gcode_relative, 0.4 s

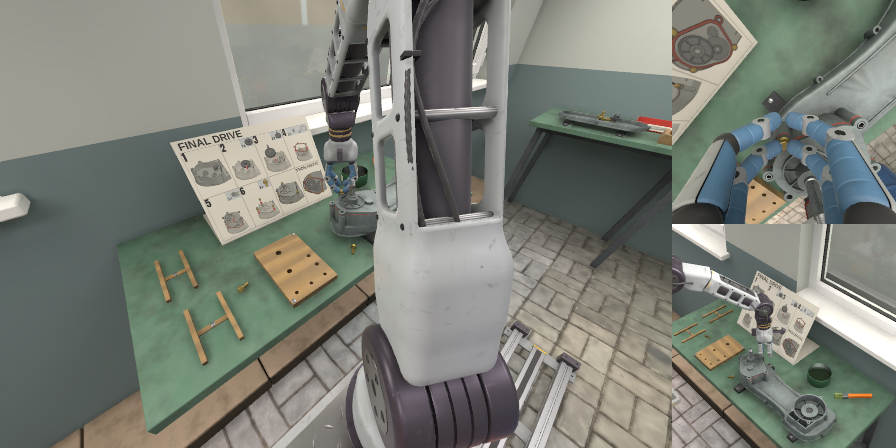R 772 -270 124, 2 -6 -100, -68 -73 4, 4, tips 18 -10 147, 18 10 147, -18 11 147, -18 -10 147. Base. Head -39 40. Camera 303 136 490, 59 -48 -64, -63 -77 0

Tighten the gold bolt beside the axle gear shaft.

G91 G1 X0.0 Y0.0 Z0.0 A0.0 B0.0 C0.0 S17.4
M100 (thumb) 0.0 -7.3 0.2
M100 (index) 0.0 7.0 -0.1
M100 (middle) 0.0 9.4 0.0
M100 (ring) 0.0 -8.5 0.3
